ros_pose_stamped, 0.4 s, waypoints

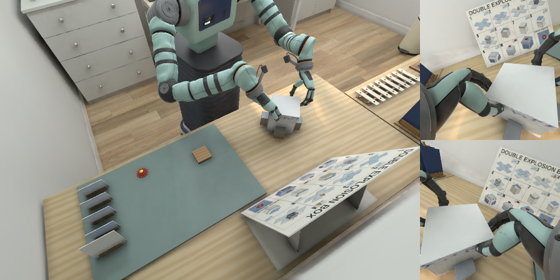R 578 -118 113, 6 45 -89, 98 -22 -4, 40, tips 13 12 104, 18 65 105, 3 66 105. L 594 5 112, -5 -45 -89, -100 4 4, 40, tips 13 -13 104, 18 -66 105, 3 -66 105. Base. Camera 902 -647 740, -49 34 -80, 63 77 -7
right_pose: {position: {x: 0.5779, y: -0.1179, z: 0.1129}, orientation: {x: -0.761, y: -0.605, z: -0.170, w: 0.161}}
right_gripper: {position: 0.0404}
right_thumb: {thumb_x: 0.0131, thumb_y: 0.0125, thumb_z: 0.1042}
right_index: {index_x: 0.0176, index_y: 0.0652, index_z: 0.1051}
right_middle: {middle_x: 0.0034, middle_y: 0.0657, middle_z: 0.1055}
left_pose: {position: {x: 0.5941, y: 0.0048, z: 0.1117}, orientation: {x: 0.676, y: -0.699, z: 0.147, w: 0.181}}
left_gripper: {position: 0.0403}
left_thumb: {thumb_x: 0.0126, thumb_y: -0.0130, thumb_z: 0.1040}
left_index: {index_x: 0.0179, index_y: -0.0658, index_z: 0.1052}
left_middle: {middle_x: 0.0035, middle_y: -0.0661, middle_z: 0.1052}
base: {forward: 0.0000, left: 0.0000, turn_left: 0.000}

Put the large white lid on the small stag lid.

right_pose: {position: {x: 0.5761, y: -0.1150, z: 0.0985}, orientation: {x: -0.761, y: -0.604, z: -0.172, w: 0.165}}
right_gripper: {position: 0.0252}
right_thumb: {thumb_x: 0.0170, thumb_y: 0.0170, thumb_z: 0.1040}
right_index: {index_x: 0.0179, index_y: 0.0627, index_z: 0.1050}
right_middle: {middle_x: 0.0034, middle_y: 0.0662, middle_z: 0.1048}
left_pose: {position: {x: 0.5916, y: 0.0050, z: 0.0977}, orientation: {x: 0.676, y: -0.701, z: 0.143, w: 0.180}}
left_gripper: {position: 0.0255}
left_thumb: {thumb_x: 0.0156, thumb_y: -0.0161, thumb_z: 0.1050}
left_index: {index_x: 0.0180, index_y: -0.0615, index_z: 0.1044}
left_middle: {middle_x: 0.0035, middle_y: -0.0658, middle_z: 0.1051}
base: {forward: 0.0000, left: -0.0001, turn_left: -0.001}
